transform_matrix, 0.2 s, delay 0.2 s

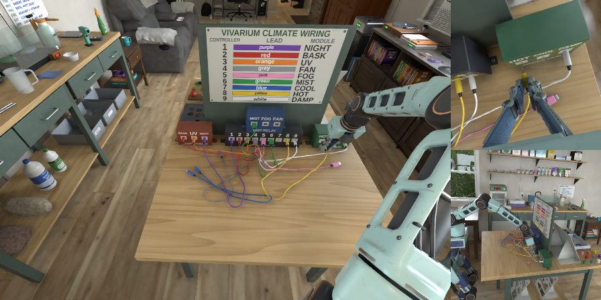R 662 -248 63, 37 1 -93, 1 -100 -1, 11. Base. Camera 2 138 669, 72 3 -70, 4 -100 0
matrix: 0.928 0.012 0.371 0.662 0.008 -1.000 0.013 -0.248 0.372 -0.009 -0.928 0.063; gripper: 0.011
base: 0.000 0.000 0.000

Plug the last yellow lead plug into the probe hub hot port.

matrix: 0.928 0.012 0.373 0.664 0.008 -1.000 0.011 -0.249 0.373 -0.007 -0.928 0.061; gripper: 0.000
